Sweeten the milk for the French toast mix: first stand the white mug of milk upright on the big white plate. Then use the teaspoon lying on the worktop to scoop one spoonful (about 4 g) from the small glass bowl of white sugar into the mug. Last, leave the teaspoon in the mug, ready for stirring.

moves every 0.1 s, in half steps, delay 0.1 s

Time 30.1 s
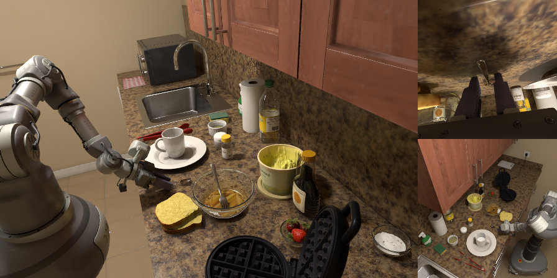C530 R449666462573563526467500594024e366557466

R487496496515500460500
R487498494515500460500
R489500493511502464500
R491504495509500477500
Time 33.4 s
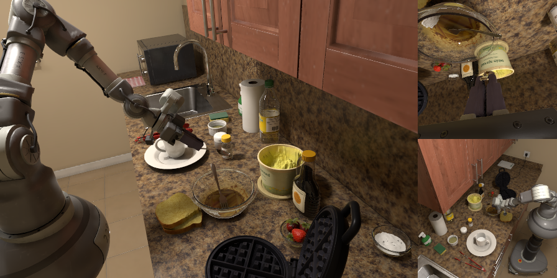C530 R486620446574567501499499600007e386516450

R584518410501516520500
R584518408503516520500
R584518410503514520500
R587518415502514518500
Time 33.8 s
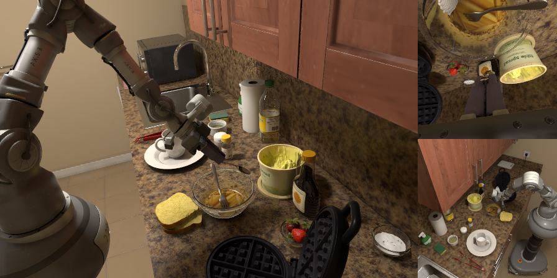C530 R502624429565576494510499599007e412511440

R590518421502512516500
R593518429502508512500
R596518436501506508500
R601518444
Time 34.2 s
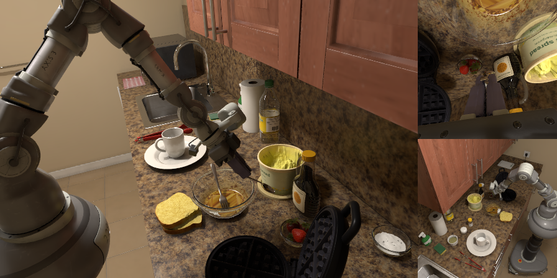C530 R519628414556582490517500598007e433512427

R604518451
R607518455
R609518457
R609518459
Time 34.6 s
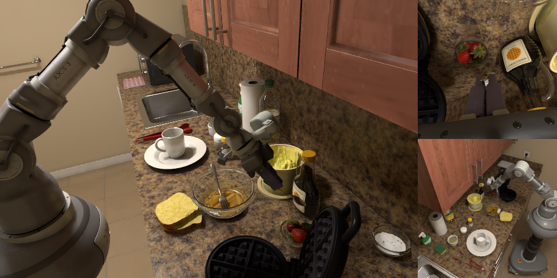C530 R539631404555583489519500598007e449519416

R610518461
R608518461
R607518459
R607520459
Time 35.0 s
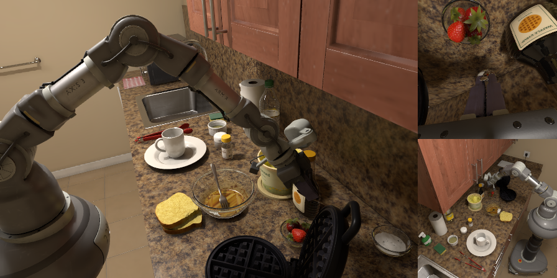C530 R560635396555583489519500598007e462530406

R608520461502500498500
R600518466
R587516472
R562512481
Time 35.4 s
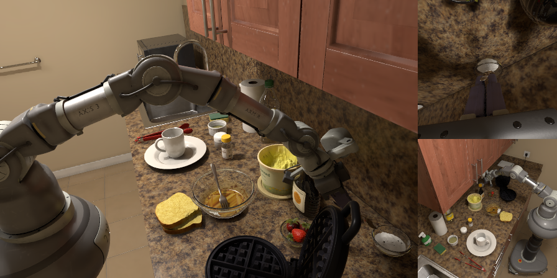C530 R579639388554583489519500598007e472547395

R539508489
R518502498
R506500503
hold
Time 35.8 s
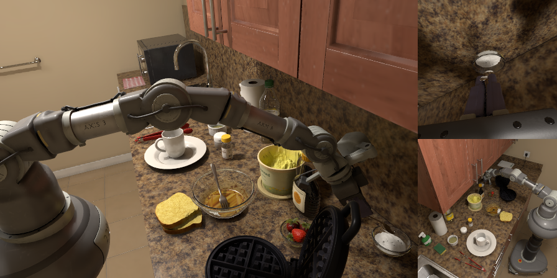C530 R586640385555583490519500598007e476559390

hold
hold
hold
R498514500499500506500
R496528501499500510500
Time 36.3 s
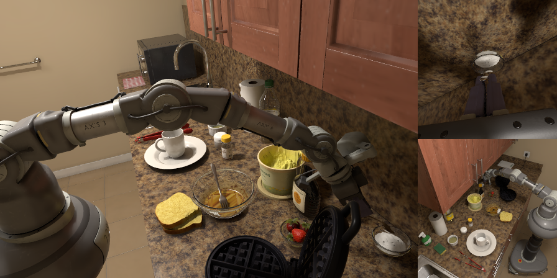C530 R587640385555583490519500598007e476559391

R494538501501500510500
R494534501
R494528503
R498522502
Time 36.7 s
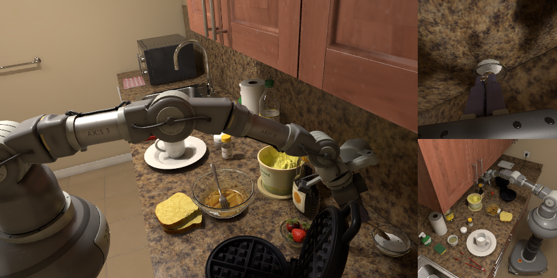C530 R586646386550586490519500598007e477566389

R500520500
R502516498
R504512499
R504508499500500498500
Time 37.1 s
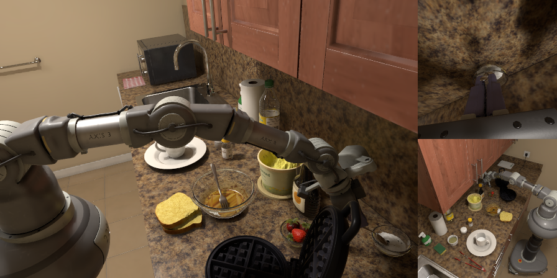C530 R586650386551586490519500598007e477569389

R504510499499500494500
R504510499496500488500
R504512499496500482500
R506514499495500480500
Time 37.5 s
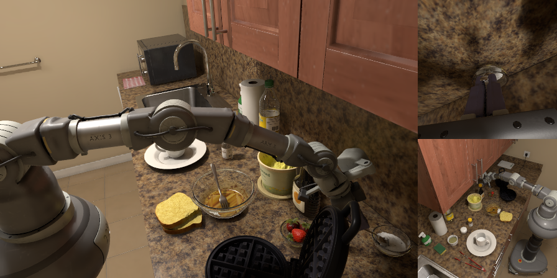C530 R587652385554584490519500598007e477570390

R508514497497500480500
R512514496497500480500
R512512498497500480500
R512508498496500482500
